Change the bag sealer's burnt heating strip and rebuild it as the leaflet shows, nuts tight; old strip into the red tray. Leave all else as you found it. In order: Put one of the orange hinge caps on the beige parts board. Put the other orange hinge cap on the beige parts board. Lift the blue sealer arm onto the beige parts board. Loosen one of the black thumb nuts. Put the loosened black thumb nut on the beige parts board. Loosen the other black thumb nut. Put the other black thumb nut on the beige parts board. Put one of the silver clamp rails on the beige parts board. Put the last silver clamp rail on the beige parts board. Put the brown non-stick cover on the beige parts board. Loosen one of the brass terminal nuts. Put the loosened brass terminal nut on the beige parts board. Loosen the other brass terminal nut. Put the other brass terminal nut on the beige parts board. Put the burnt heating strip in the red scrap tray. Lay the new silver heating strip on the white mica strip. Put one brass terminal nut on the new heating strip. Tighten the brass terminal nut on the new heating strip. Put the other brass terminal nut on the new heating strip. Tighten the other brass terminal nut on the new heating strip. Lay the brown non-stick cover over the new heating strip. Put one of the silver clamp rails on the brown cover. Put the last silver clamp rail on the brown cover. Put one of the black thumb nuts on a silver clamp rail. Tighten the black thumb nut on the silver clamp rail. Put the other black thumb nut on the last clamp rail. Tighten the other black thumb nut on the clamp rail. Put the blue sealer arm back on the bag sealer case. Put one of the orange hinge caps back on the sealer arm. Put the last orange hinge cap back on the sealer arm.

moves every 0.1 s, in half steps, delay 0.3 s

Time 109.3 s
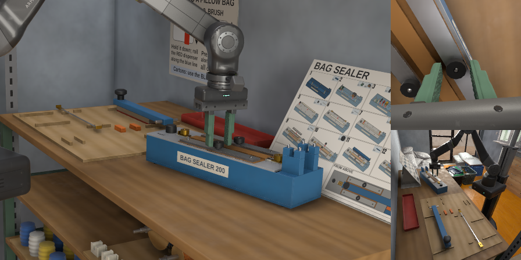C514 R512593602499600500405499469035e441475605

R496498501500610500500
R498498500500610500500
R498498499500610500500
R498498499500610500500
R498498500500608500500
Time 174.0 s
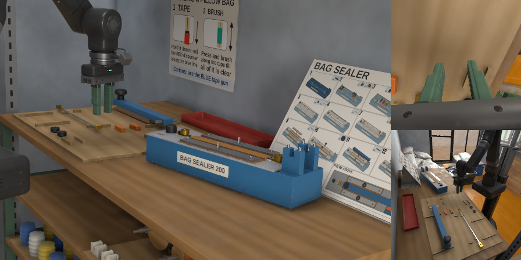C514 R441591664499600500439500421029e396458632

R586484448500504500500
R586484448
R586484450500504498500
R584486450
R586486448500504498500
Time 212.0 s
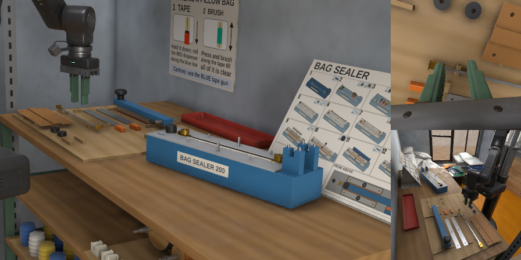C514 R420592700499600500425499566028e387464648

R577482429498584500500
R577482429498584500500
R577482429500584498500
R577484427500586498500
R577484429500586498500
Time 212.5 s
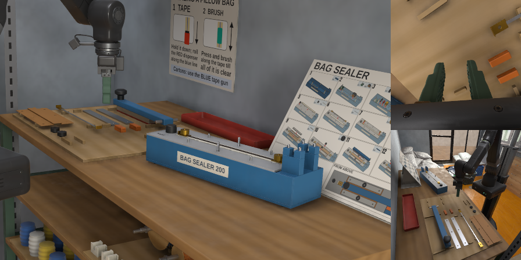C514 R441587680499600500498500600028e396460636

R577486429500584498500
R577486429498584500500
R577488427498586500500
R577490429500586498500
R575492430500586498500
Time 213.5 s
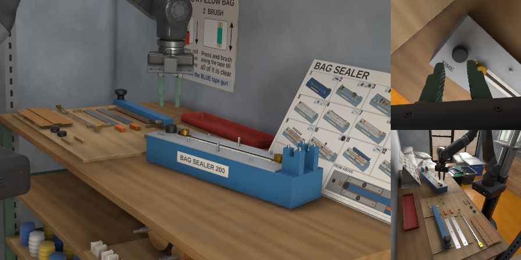C514 R485580641499600501600501494028e417462619

R501502496
hold
hold
hold
hold
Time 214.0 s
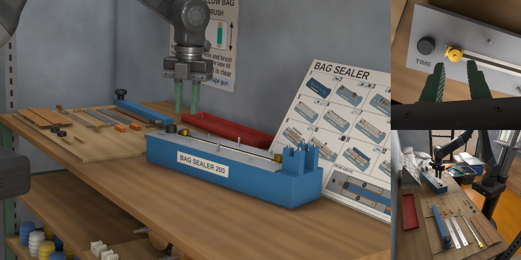C514 R493582633500600500593500463028e423465617

R496498501
R494498501
R494498501
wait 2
R498516499
R498534499
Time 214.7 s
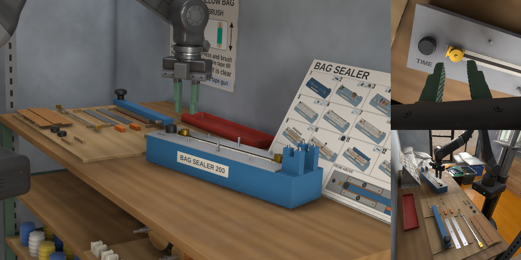C514 R493582634500600500593500463028e423465617

R498540499
R498536500
R498530499
R498520499
R498510499
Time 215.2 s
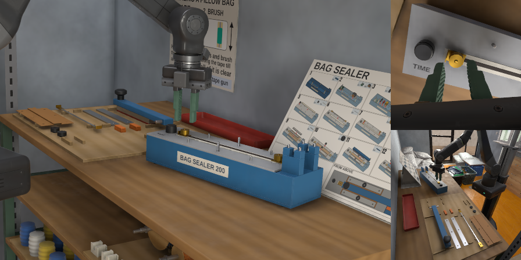C514 R493588633500600500593500463028e426467619

hold
hold
R498498500500500500472
hold
hold
hold
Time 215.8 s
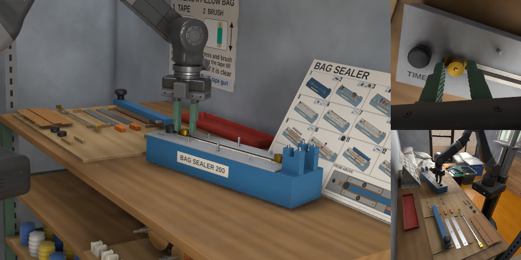C514 R493594633500600500593500463028e429469620

hold
hold
R498498499500452500500
R498498499500402500500
R498498499500386500500
R498498499500386500500
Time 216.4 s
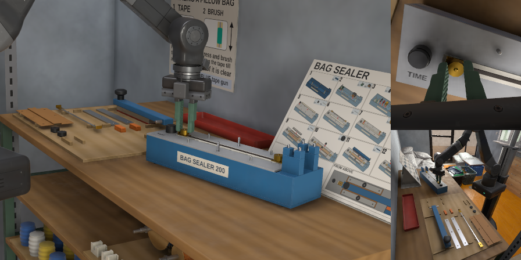C514 R493594633500600500595500468020e429469620

R498498499500386500500
R498498499500386500500
R498498499500384500500
R498498499500384500500
R498498499500386500500
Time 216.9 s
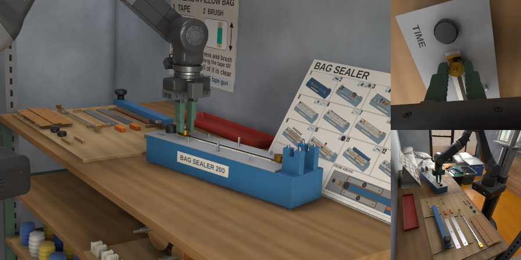C514 R493594633500600500573500569020e429469620

R498498499500386500500
R498498499500386500500
R498498499500386500500
R498498499500386500500
R498498499500386500500
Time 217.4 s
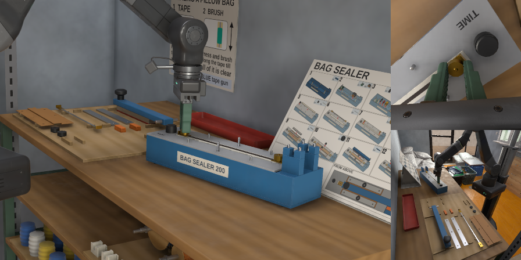C514 R493594633500600500471500596020e429469620

R498498499500384500500
R498498499500384500500
R498498499500386500500
R498498499500386500500
R498498499500386500500
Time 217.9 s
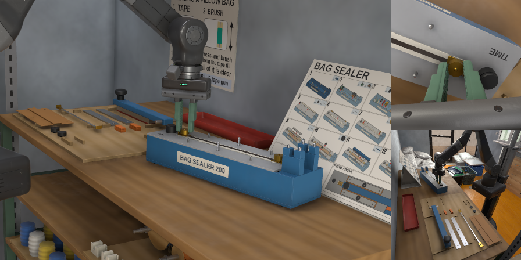C514 R493594633500600500401500517020e429469620

R498498499500386500500
R498498499500386500500
R498498499500386500500
R498498499500384500500
R498498499500392500510
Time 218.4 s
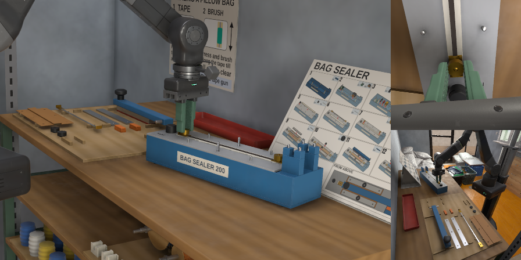C514 R493594633500600500440500420020e429469620

R498498499500434500509
hold
hold
R498500500500508500500
R498500500500546500500
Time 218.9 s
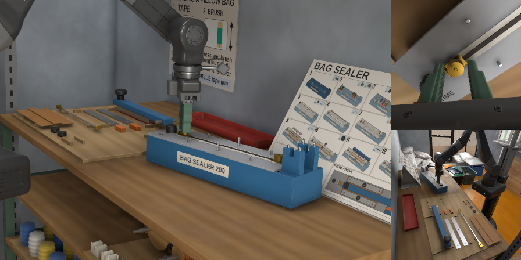C514 R493594633500600500521500402030e429469620

R496498501500588500500
R496498501500606500500
R498498500500610500500
R498498499500610498500
R498498499500610498500
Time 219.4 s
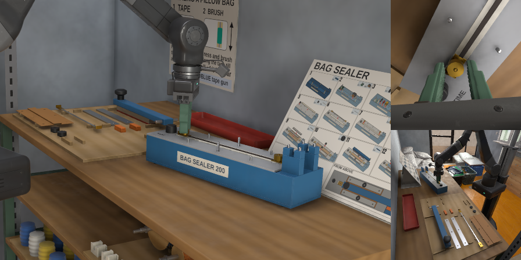C514 R493594633500600500486500401029e429469620

R498498500500610500500
R498498500500610500500
R498498499500610500500
R498498499500608500500
R498498500500608500500
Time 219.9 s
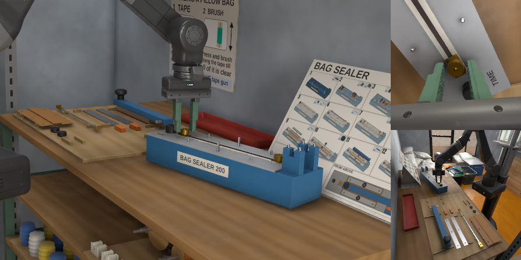C514 R493594633500600500403500474029e429469620

R498500500500610500500
R498500500500610500500
R498498499500610500500
R496498499500610500500
R496498499502610500500
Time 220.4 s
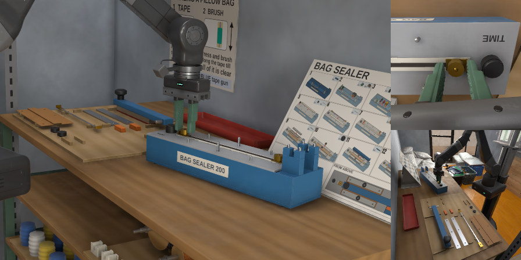C514 R493594633500600500430500571029e429469620

R498498500502608500500
R498498500500608500500
R498498500500610500500
R498498499500610500500
R498498499500610500500
